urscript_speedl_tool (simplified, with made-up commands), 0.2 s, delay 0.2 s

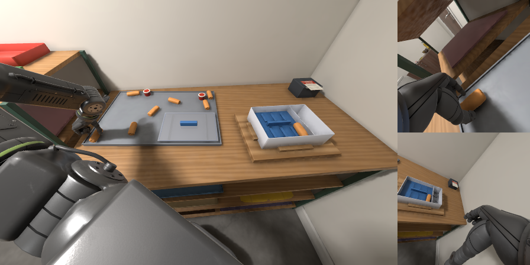R 454 83 42, 0 100 0, 54 0 84, 81, tips 13 -10 103, 18 89 104, 3 90 105, -11 90 102, -24 88 86. L -457 434 384, 0 100 0, 100 0 0, 23, tips 12 -15 105, 12 -64 106, 5 -37 62, -8 -34 55, -18 -33 50. Base. Head 33 48. Camera 472, 0 75 66, 100 0 0

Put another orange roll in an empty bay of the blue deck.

right: speedl(in_tool([0.000, 0.000, 0.000, 0.00, 0.00, 0.00]), a=5)
right: rq_move(0)
right: set_thumb([0.000, 0.000, 0.000])
right: set_index([0.000, 0.000, 0.000])
right: set_middle([0.000, 0.000, 0.000])
right: set_ring([0.000, 0.000, 0.000])
right: set_little([0.000, 0.000, 0.000])
left: speedl(in_tool([0.000, 0.000, 0.000, 0.00, 0.00, 0.00]), a=5)
left: rq_move(183)
left: set_thumb([0.000, 0.000, 0.000])
left: set_index([0.000, 0.000, 0.000])
left: set_middle([0.000, 0.000, 0.000])
left: set_ring([0.000, 0.000, 0.000])
left: set_little([0.000, 0.000, 0.000])
set_base([0.000, 0.000, 0.00])
set_head([0.00, 0.00])
